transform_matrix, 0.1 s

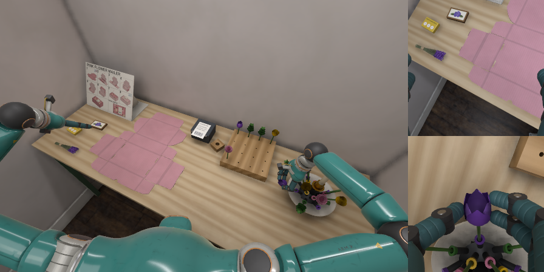R 404 -416 135, -1 17 -99, 100 3 0, 24, tips 0 -20 145, 12 21 146, -12 22 146. L 457 466 386, 60 23 -77, 8 -97 -23, 126, tips 0 75 145, 12 -74 147, -12 -74 147. Base. Camera 6 -117 898, 64 7 -76, 9 -100 -2
right matrix: -0.033 0.999 -0.007 0.404 0.985 0.033 0.166 -0.416 0.167 -0.001 -0.986 0.135; gripper: 0.024; thumb: 0.000 -0.020 0.145; index: 0.012 0.021 0.146; middle: -0.012 0.022 0.146
left matrix: 0.796 0.077 0.600 0.457 -0.080 -0.970 0.230 0.466 0.600 -0.231 -0.766 0.386; gripper: 0.126; thumb: 0.000 0.075 0.145; index: 0.012 -0.074 0.147; middle: -0.012 -0.074 0.147
base: 0.000 0.000 0.000

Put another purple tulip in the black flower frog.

right matrix: -0.033 0.999 -0.006 0.405 0.985 0.033 0.167 -0.427 0.167 0.000 -0.986 0.127; gripper: 0.009; thumb: 0.000 -0.018 0.144; index: 0.012 0.019 0.146; middle: -0.012 0.020 0.146
left matrix: 0.796 0.077 0.600 0.456 -0.080 -0.970 0.231 0.465 0.600 -0.231 -0.766 0.386
